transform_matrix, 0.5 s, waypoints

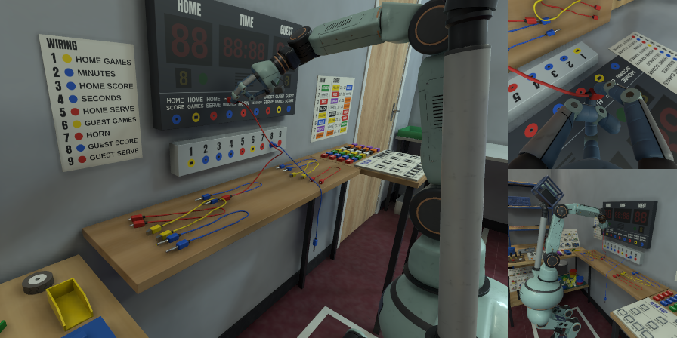R 527 102 1186, 53 55 -65, 44 47 76, 21, tips 0 28 101, 13 4 146, -13 4 145. Base. Camera -92 719 1262, 62 -72 -32, -74 -67 5
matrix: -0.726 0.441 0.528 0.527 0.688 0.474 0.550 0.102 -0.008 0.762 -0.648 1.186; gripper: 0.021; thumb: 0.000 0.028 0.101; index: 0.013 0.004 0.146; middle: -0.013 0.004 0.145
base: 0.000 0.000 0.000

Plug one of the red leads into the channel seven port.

matrix: -0.585 0.486 0.650 0.531 0.811 0.356 0.464 0.096 -0.006 0.798 -0.602 1.309; gripper: 0.006; index: 0.001 0.002 0.140; middle: -0.001 0.002 0.141
